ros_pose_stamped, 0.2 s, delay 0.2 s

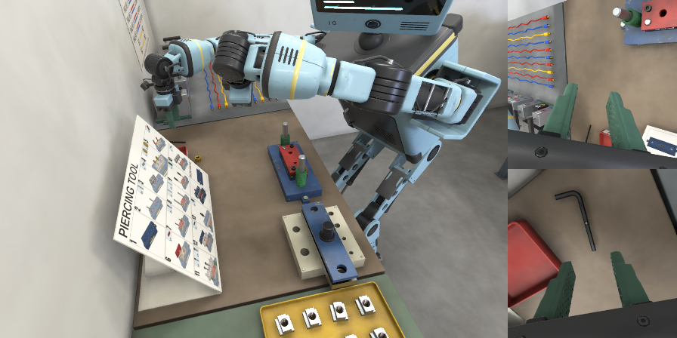R 661 -385 97, 0 1 -100, -65 -76 -1, 40. L 523 -61 287, -42 -50 -76, 48 59 -65, 33. Camera 885 596 681, -36 -66 -66, -85 53 -7
right_pose: {position: {x: 0.6606, y: -0.3853, z: 0.0969}, orientation: {x: -0.939, y: 0.345, z: 0.003, w: 0.006}}
right_gripper: {position: 0.0399}
left_pose: {position: {x: 0.5231, y: -0.0610, z: 0.2868}, orientation: {x: -0.317, y: -0.883, z: 0.324, w: 0.120}}
left_gripper: {position: 0.0329}

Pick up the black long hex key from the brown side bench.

right_pose: {position: {x: 0.6637, y: -0.3919, z: 0.0751}, orientation: {x: -0.941, y: 0.338, z: -0.002, w: 0.002}}
left_pose: {position: {x: 0.5231, y: -0.0608, z: 0.2865}, orientation: {x: -0.318, y: -0.883, z: 0.324, w: 0.120}}
